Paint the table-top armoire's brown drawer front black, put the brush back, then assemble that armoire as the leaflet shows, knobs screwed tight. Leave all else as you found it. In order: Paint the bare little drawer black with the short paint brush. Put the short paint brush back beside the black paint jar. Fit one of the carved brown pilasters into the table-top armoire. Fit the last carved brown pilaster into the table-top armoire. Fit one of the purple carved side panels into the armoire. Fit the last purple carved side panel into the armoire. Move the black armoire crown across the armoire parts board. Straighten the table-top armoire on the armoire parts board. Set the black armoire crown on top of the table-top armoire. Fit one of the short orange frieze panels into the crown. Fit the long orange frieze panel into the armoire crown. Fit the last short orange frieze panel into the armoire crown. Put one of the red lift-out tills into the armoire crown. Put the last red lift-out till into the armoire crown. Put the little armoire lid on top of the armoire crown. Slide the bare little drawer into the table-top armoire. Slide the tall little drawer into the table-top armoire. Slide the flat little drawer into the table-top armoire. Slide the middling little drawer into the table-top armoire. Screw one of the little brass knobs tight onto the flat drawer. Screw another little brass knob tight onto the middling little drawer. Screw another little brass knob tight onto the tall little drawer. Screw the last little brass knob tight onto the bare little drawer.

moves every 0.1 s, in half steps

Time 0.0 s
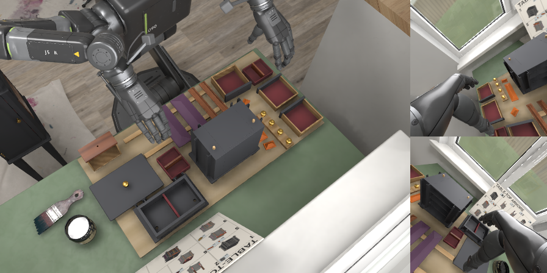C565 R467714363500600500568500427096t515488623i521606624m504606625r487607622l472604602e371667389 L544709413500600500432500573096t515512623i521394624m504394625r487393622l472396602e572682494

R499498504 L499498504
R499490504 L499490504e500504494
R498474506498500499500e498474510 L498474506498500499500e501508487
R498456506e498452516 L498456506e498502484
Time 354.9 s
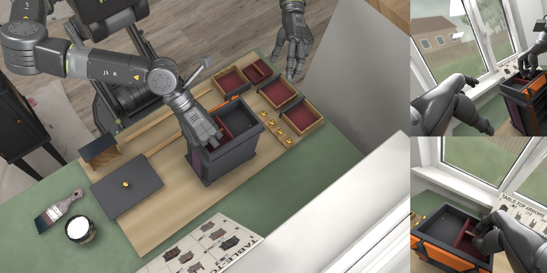C565 R506718353523597510555495416001t516538624i524554625m506554625r490543557l479540552e403663379 L553703398481579442475553581096t515512623i523394624m506395625r490460566l479461559e552676523

Rt500503499i500499499m500499499l500500501 L499508527504508495500t500491501i500511501m500509499
Rt500499500i500501500m500501500l500501500 L503520552508514489500t500489501i500514501m500512500
Rt500499500i500501500m500502500l500501500 L504530568516526479500t500489500i500512500m500512500
Rt500498500i500502500m500502500 L500536570521536473500t500489500i500511500m500513501
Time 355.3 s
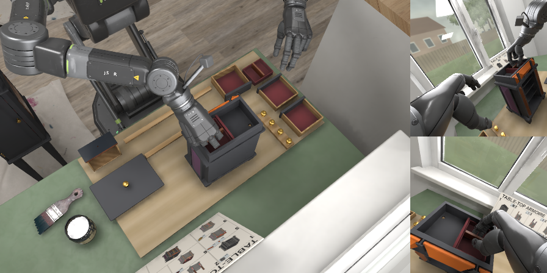C565 R506718353523597510555495416005t515536624i524556625m506556625r490543556l478540552e403663379 L554708409482586452493548587075t515500624i524410626m506408625r490460566l479461559e552682529

Rt500498500i500503500m500502500 L493546570523544470500t500487500i500511500m500512500
R496494499t500494500i500507500m500507500r500499501 L487554568524544468500t500486500i500511500m500512500
R494470498t500492500i500510500m500510500r500500503l501498503 L479568567523544470500t500488500i500511500m500512500
R491444498t500494500r500498506 L474582568523544470500t500489500i500512500m500512500e498510516
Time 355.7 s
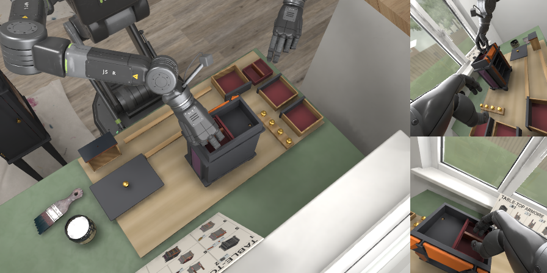C565 R506715353523597510555495416019t515530624i524564625m506564625r490542558l478539554e403663379 L552722424491595471530531590046t515485624i524424626m506424626r490460566l479461559e552687534

R491434498r500499503l501499505 L470592563520542470500t500490500i500511500m500511500e498508513
R488438499501498498500r500497504 L472594557519542469500t500491500i500506500m500506500
R478454493499492494500r500498503l500501503 L476600555519546469500t500500499m500502500
R464474485494484488500t500499500 L483598552515546471500t500496499i500504499m500504499r500499498l500500499
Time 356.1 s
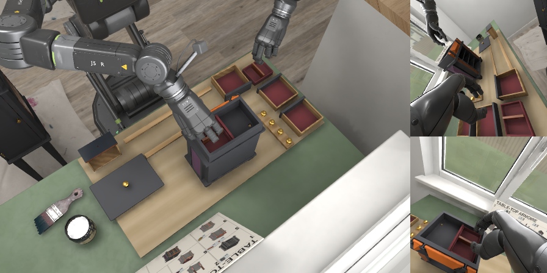C565 R503704352525596510558493419024t515528624i524566625m506566625r490539563l479539558e399659380 L548743436505599484562509578030t515477624i523432626m506432626r490460566l479461559e551689537

R445486473491472478500r500500502 L491588548508544473500t500498500i500501500m500501500r500499500l500500501
R427492467487464470500l500500501e388540473 L497574543501538478500i500502499m500502499l501500500
R416492462481464466500r500501502 L501556531498526486500t501494499i500503499m500503499r500500498l501500498
R417494464476466462500 L503538520498516493500t500501500i500499500m500499500r500500501l501500500
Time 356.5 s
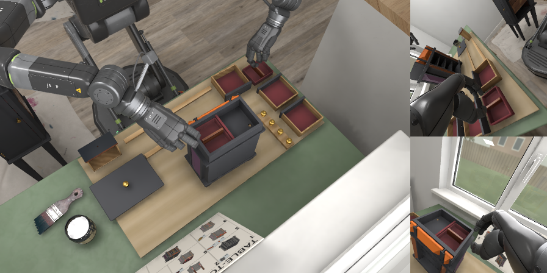C565 R489702345543590507572471437024t515527624i524567625m506567625r490540565l478539559e377666375 L548758444515597482579499561022t515472624i524436624m506435624r490459565l479461558e551694539

R426496472477472465500 L503520510t500500501l500500501
R434502478479480469500 Lr500500502
R448504486484486478500
R459504494491492486500
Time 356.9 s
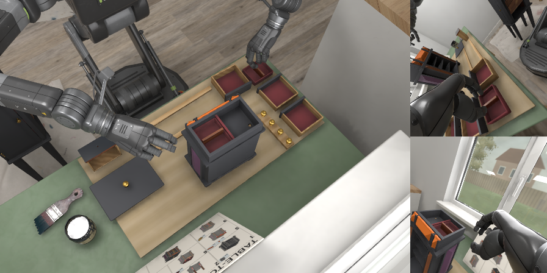C565 R477702340559580502571448452024t515527624i524567625m506567625r490540566l478539560e358679375 L549760445515597482580499560026t515474625i524433625m506433625r490460566l479461560e551695539

R477500500
R492500501
hold
hold
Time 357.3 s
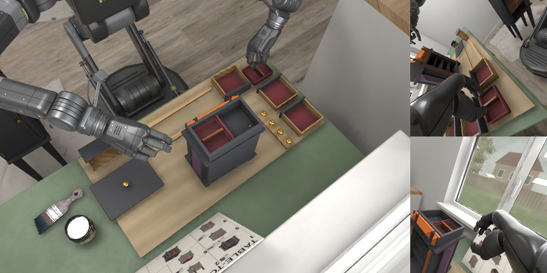C565 R475703340561579501571447453024t515527624i524567625m506567625r490540566l478539560e355682376 L549760445515597482580499560026t515474625i524433625m506433625r490460566l479461560e551695539

hold
hold
L498514499e502496494
L501532496497502500500
L501540496
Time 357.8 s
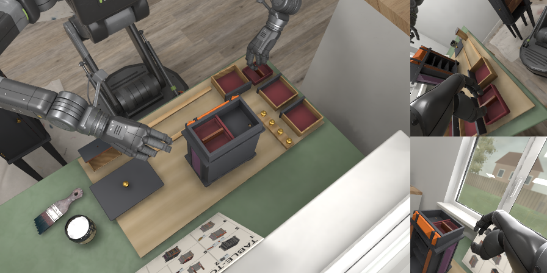C565 R475703340561579502571447453024t515527624i524567625m506567625r490540566l478539560e355682376 L549763444514597481581500559026t515474625i524433625m506433625r490460566l479461560e551695538

L501536498
L500528500
L499524502
R496498502 L499514502
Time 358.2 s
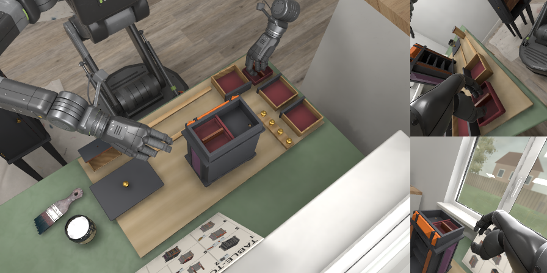C565 R475702340561579502571447453024t515527624i524567625m506567625r490540566l478539560e355682376 L549770444514597480581500559026t515474625i524433625m506433625r490460566l479461560e551697536

hold
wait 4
L500496500
hold
hold
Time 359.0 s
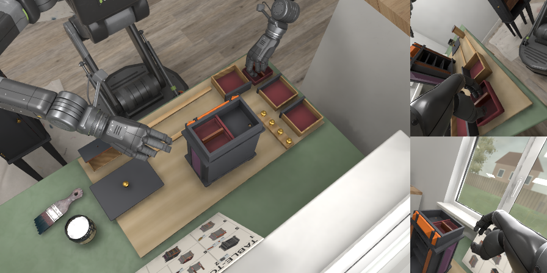C565 R475703340561579502571447453024t515527624i524567625m506567625r490540566l478539560e355682376 L549770444514597480581500559026t515474625i524433625m506433625r490460566l479461560e551697536

hold
Lt500493499i500504500m500504500
hold
Li500505500m500505500
Lt500496500i500505500m500505500
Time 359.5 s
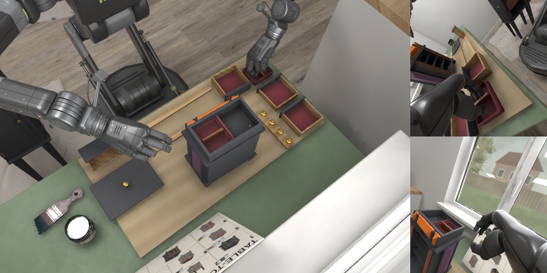C565 R475703340561579502571447453024t515527624i524567625m506567625r490540566l478539560e355682376 L549770444514597480581500559015t515467624i524437625m506437625r490460566l479461560e551697536

Lt500497500i500505500m500505500
Lt500497500i500505500m500505500
Lt500496500i500505500m500505500
Li500505500m500505500
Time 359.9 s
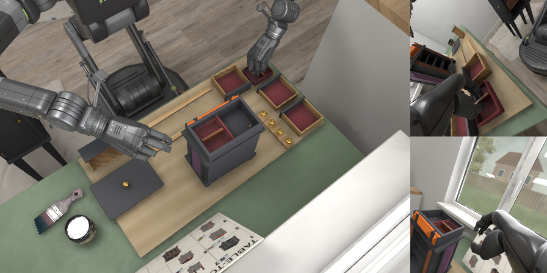C565 R475703340561579502571447453024t515527624i524567625m506567625r490540566l478539560e355682376 L549770444514597480581500559005t515464624i524443626m506443625r490460566l479461560e551697536

Lt500496500i500505500m500505500
Lt499500500i500501500m500501500
Lt500495499i499502499m500501499r500500499l500500499
Lt501490497i499504498m500503498r500500497l500500497
Lt501488496i499505498m500505497l501500497
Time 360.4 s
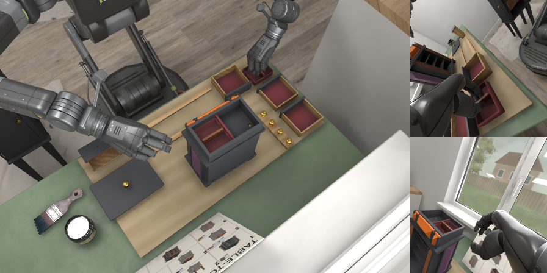C565 R475703340561579502571447453024t515527624i524567625m506567625r490540566l478539560e355682376 L549770444514597480581500559003t515463625i524445626m506445625r490460565l478461559e551697536

Li499505498r500500497
L499498502t501489496i499507498m499506497r500500497l501499497
hold
Lr500500497
Lr500500497l500500498
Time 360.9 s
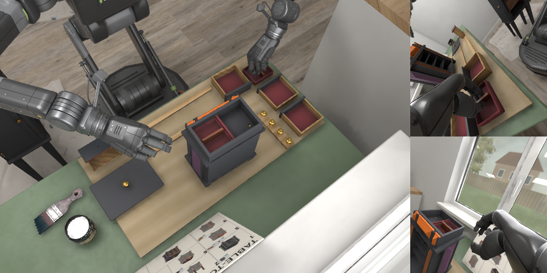C565 R475703340561579502571447453024t515527624i524567625m506567625r490540566l478539560e355682376 L549771444514597480581500559002t515462624i524446626m506445625r490460561l479460555e551697536

hold
Lm500505498r500499497l500500498
hold
L499496502r500499498l500499498
L499482502
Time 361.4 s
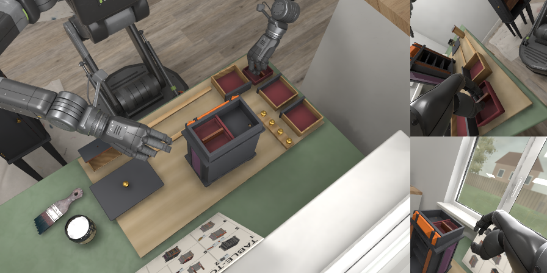C565 R475703340561579502571447453024t515527624i524567625m506567625r490540566l478539560e355682376 L549770444514597480581500559002t515462624i524446626m506445625r490459557l478460552e551697536

L499470502
L500466500t501488496r500499499l500499499
L499472502
L497484500
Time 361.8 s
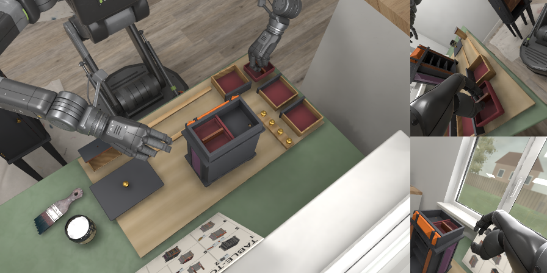C565 R475703340561579502571447453024t515527624i524567625m506567625r490540566l478539560e355682376 L550765444514597480581500559001t515462624i524446626m506445625r490458556l478458551e551696537

hold
hold
L499498502
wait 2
L500470500
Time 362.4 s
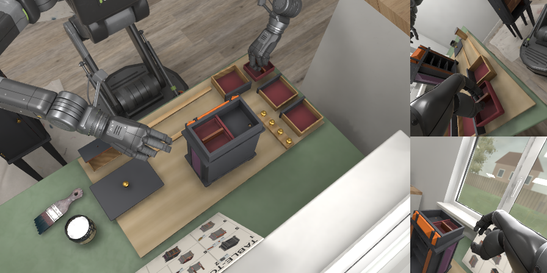C565 R475703340561579502571447453024t515527624i524567625m506567625r490540566l478539560e355682376 L549764444514597480581500559002t515462624i524446626m506445625r490458556l478458551e551696538

L500440497500498500500
L501416486502492501500e501472498
L501408476502484504500e503466490
L500402460502476507500
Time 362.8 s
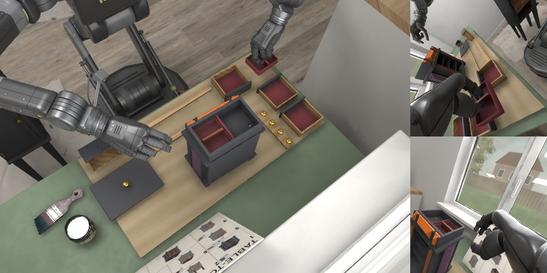C565 R475702340561579502571447453024t515527624i524567625m506567625r490540566l478539560e355682376 L550749441514597482577501564001t515462624i524446626m506445625r490458556l478458551e551691537

L499406452502470507500
L495412444502466507500
L490412437502460507500
L482418434502456507500
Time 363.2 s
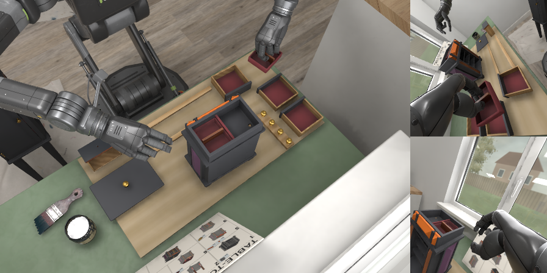C565 R475703340561579502571447453024t515527624i524567625m506567625r490540566l478539560e355682376 L549731430513598487559503580001t515462624i524446626m506445625r490458556l478458551e552685530

L477422430500452507500
L473430427498452506500e495448444
L468434423499450504500
L466440422499450502500
